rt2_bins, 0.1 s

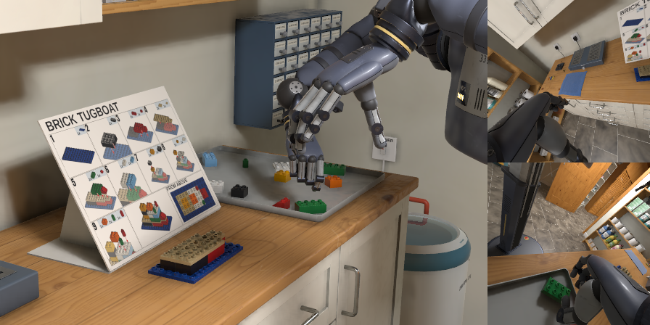R 307 -355 56, 0 1 -100, -4 100 1, 23, tips 17 20 106, 17 74 108, 6 44 74, -10 41 66, -22 39 60. L 461 282 329, 0 0 -100, -100 0 0, 96, tips 15 12 123, 21 -106 124, 4 -106 125, -13 -107 122, -28 -104 102. Camera 800 1292 589, -20 -94 -27, -98 20 2

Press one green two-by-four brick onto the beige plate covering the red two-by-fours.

0 128 128 123 127 128 129 193 128 128 128 128 128 128 128 128 128 128 128 128 128 128 128 128 128 128 128 128 128 0 128 128 128 128 128 128 128 128 128 128 128 128 128 128 128
